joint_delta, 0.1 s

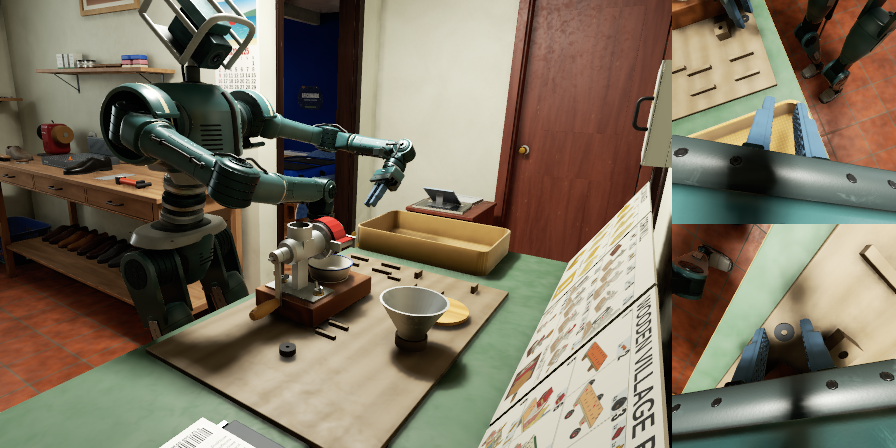R joints 73 12 -98 92 -107 80 -45, 396 16 22, 0 0 -100, 79 61 0, 36. L joints 64 60 -66 78 -59 95 -119, 439 299 147, -29 -63 -72, -74 63 -24, 22. Torso joints 467. Base. Camera 852 -991 450, -37 89 -27, 92 39 3

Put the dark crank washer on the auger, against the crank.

R500500499500499499501497 L500500500500500501500500
